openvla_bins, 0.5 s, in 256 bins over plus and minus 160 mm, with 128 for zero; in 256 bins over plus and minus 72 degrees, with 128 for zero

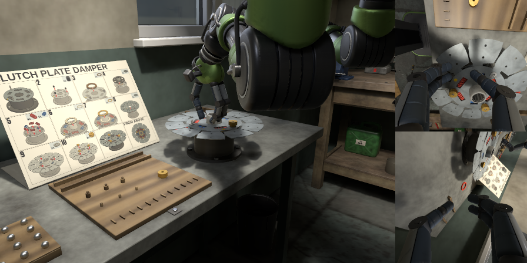R 295 -173 1092, -83 56 0, -40 -60 -69, 26, tips 0 -23 146, 12 21 147, -12 21 147. L 28 -43 797, 2 95 32, -71 -21 67, 33, tips 0 25 146, 12 -25 147, -12 -25 147. Base. Camera 347, -1 -95 -32

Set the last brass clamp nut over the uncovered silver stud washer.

128 128 128 128 128 128 52 128 128 128 128 128 128 128 128 128 70 181 99 128 103 120 67 128 128 128 128 128 128 128 128 128 128 128 128
